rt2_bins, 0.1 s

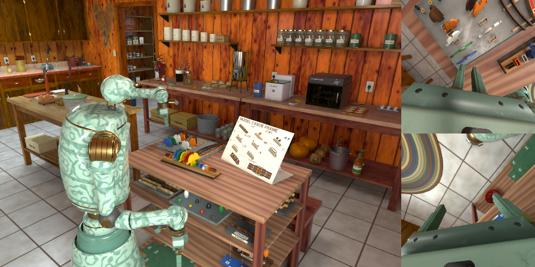R 372 -295 617, 0 0 -100, 0 100 0, 110. L 371 476 982, 14 8 -99, -9 -99 -10, 16. Base. Camera 307 -1350 1569, 15 93 -34, 99 -15 0

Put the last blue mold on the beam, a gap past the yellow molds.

0 128 128 128 128 128 128 0 127 130 124 125 130 110 218 128 128 128
